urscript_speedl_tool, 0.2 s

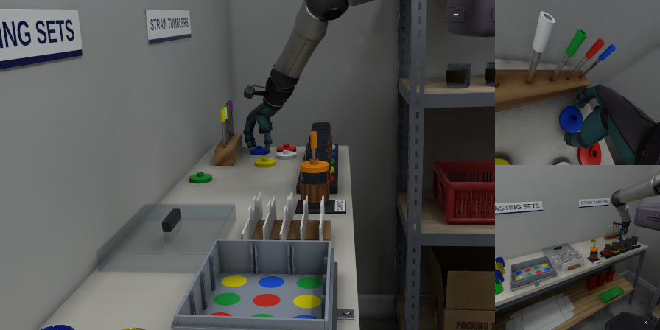R 16 361 1627, 0 100 0, -57 0 82, 60, tips 15 8 124, 24 82 125, 7 85 125, -10 40 66, -21 39 59. Base. Camera 385, -1 25 97, 100 5 0

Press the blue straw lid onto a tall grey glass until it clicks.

speedl(in_tool([-0.001, 0.003, 0.027, 0.00, 0.00, 0.00]), a=5)
rq_move(115)
set_thumb([0.000, 0.014, 0.000])
set_index([0.000, -0.015, 0.000])
set_middle([0.000, -0.016, 0.000])
set_ring([0.000, 0.000, 0.000])
set_little([0.000, 0.000, 0.000])
set_base([0.000, 0.000, 0.00])
